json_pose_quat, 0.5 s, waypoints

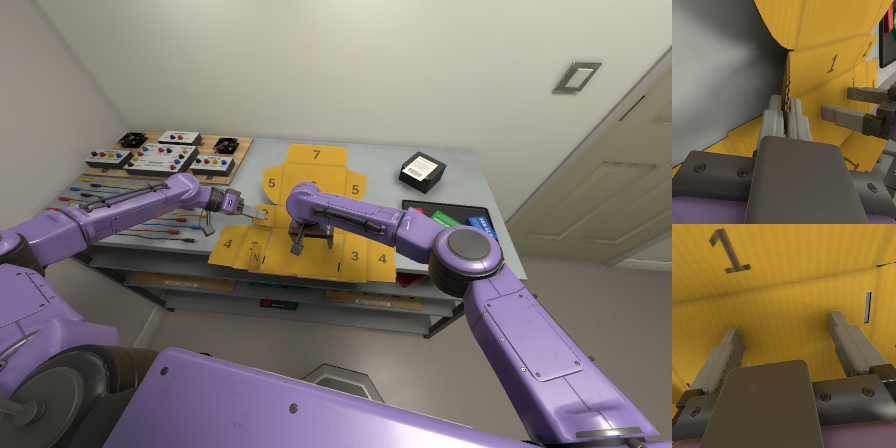R 488 167 866, 12 2 -99, 12 -99 0, 94. L 526 350 900, 31 -69 -66, -33 -73 60, 7. Base. Head 13 53. Camera 120 16 1473, 59 13 -80, 22 -98 0
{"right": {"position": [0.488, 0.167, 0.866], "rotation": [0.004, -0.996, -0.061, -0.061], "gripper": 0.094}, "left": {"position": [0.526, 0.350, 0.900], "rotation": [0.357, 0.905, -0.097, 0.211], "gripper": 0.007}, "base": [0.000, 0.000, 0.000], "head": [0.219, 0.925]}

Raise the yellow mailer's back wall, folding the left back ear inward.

{"right": {"position": [0.488, 0.167, 0.854], "rotation": [0.003, -0.996, -0.059, -0.062]}, "left": {"position": [0.504, 0.332, 0.904], "rotation": [0.161, 0.962, -0.118, 0.186], "gripper": 0.006}, "head": [0.217, 0.923]}
